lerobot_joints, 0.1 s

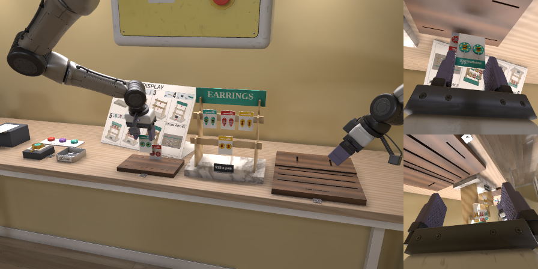R joints 48 84 -113 118 67 -6 -30, 240 -361 155, 26 52 -82, -89 45 0, 94. L joints 25 57 -72 112 24 -59 66, 376 294 109, 34 0 -94, 2 100 0, 49. Torso joints 697. Base. Camera -703 -172 508, 92 21 -32, 23 -97 0
{"right_j1.pos": 47.8, "right_j2.pos": 84.2, "right_j3.pos": -113.2, "right_j4.pos": 118.2, "right_j5.pos": 67.4, "right_j6.pos": -5.5, "right_j7.pos": -29.9, "right_grip.pos": 100, "left_j1.pos": 25.3, "left_j2.pos": 57.3, "left_j3.pos": -72.3, "left_j4.pos": 111.9, "left_j5.pos": 24.1, "left_j6.pos": -59.1, "left_j7.pos": 65.9, "left_grip.pos": 52, "t1.pos": 696.8, "forward.pos": 0.0, "left.pos": 0.0, "turn_left.pos": 0.0}

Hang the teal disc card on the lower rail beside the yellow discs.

{"right_j1.pos": 47.8, "right_j2.pos": 84.2, "right_j3.pos": -113.2, "right_j4.pos": 118.2, "right_j5.pos": 67.4, "right_j6.pos": -5.5, "right_j7.pos": -29.9, "right_grip.pos": 100, "left_j1.pos": 25.4, "left_j2.pos": 52.9, "left_j3.pos": -73.8, "left_j4.pos": 116.7, "left_j5.pos": 20.4, "left_j6.pos": -66.9, "left_j7.pos": 70.7, "left_grip.pos": 47, "t1.pos": 697.0, "forward.pos": 0.0, "left.pos": 0.0, "turn_left.pos": 0.0}
